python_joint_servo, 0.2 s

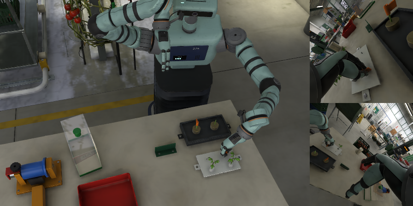R joints 148 72 -73 102 -121 127 -160, 444 -144 345, 0 0 -100, 100 0 0, 81, tips 13 -10 103, 18 89 104, 3 90 105. L joints 85 41 -39 69 110 -91 2, 664 103 29, 0 0 -100, -46 89 0, 2, tips 13 -32 105, 17 -46 105, 3 -47 105. Torso joints 139. Camera 1305 -227 1110, -65 3 -76, 5 100 0
right.servo_j([2.580, 1.253, -1.273, 1.787, -2.113, 2.208, -2.790])
right.gripper.move(0.081)
right.move_thumb(0.013, -0.010, 0.103)
right.move_index(0.018, 0.089, 0.104)
right.move_middle(0.003, 0.090, 0.105)
left.servo_j([1.477, 0.720, -0.675, 1.209, 1.920, -1.583, 0.041])
left.gripper.move(0.002)
left.move_thumb(0.013, -0.032, 0.105)
left.move_index(0.017, -0.046, 0.105)
left.move_middle(0.003, -0.047, 0.105)
torso.move(0.139)

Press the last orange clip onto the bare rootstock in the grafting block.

left.servo_j([1.477, 0.718, -0.675, 1.206, 1.919, -1.582, 0.040])
left.gripper.move(0.000)
left.move_thumb(0.014, -0.039, 0.103)
left.move_index(0.017, -0.041, 0.103)
left.move_middle(0.004, -0.045, 0.104)
